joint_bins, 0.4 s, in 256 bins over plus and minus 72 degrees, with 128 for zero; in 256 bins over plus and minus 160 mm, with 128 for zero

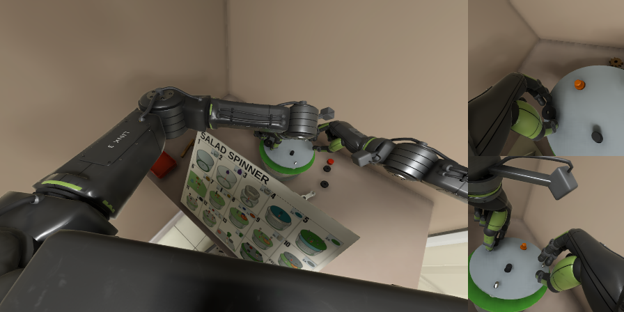R joints 68 76 -87 125 35 -22 66, 464 -195 175, 24 42 -88, 89 27 37, 14, tips 15 32 124, 23 61 126, 6 61 125, -10 40 66, -22 39 60. L joints 79 0 -90 89 46 -106 115, 477 -55 140, 0 -1 -100, -86 -51 0, 33, tips 15 -23 125, 24 -71 125, 6 -71 125, -10 -40 66, -21 -39 60. Torso joints 446. Base. Head 9 56. Camera 93 8 603, 55 8 -83, 15 -99 0

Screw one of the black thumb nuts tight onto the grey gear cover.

120 125 130 125 117 132 135 38 128 128 128 128 128 128 128 128 128 128 128 128 128 128 128 131 120 125 114 140 120 150 90 128 128 128 128 128 128 128 128 128 128 128 128 128 128 128 127 128 128 128 128 128
